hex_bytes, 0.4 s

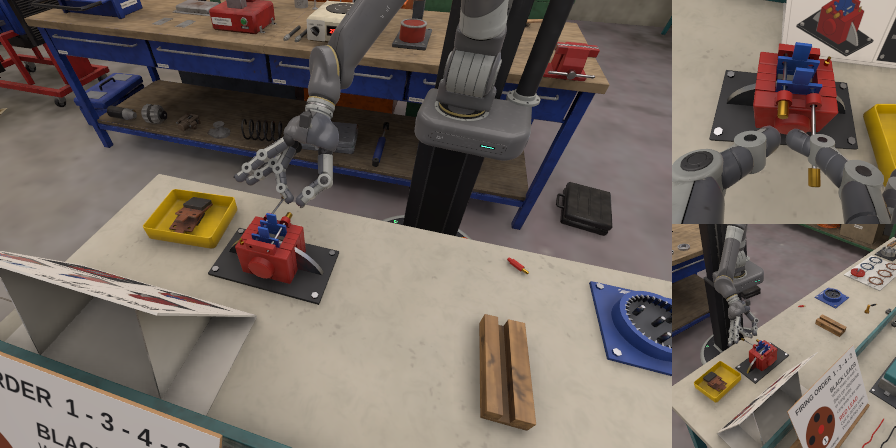R -87 489 558, -27 68 -68, -95 -9 30, 4, tips 0 -15 175, 30 117 163, 0 12 177, -30 118 163. Base. Camera 610, 0 72 70, 100 0 0

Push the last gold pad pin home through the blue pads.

6F99756F78D78028D3E098008008008008327E18008008008008127F2800800800
